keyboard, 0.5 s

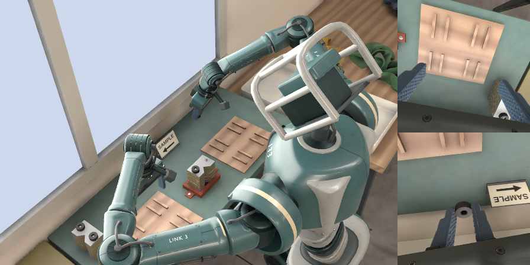R -50 1094 1210, -27 95 17, -51 1 -86, 24. L -188 1043 805, -1 100 -1, -61 -1 -79, 110. Base. Camera 1220, -3 70 71, 100 4 0

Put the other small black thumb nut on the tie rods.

R> d9 f1 s107 k1 q16 j1 x6
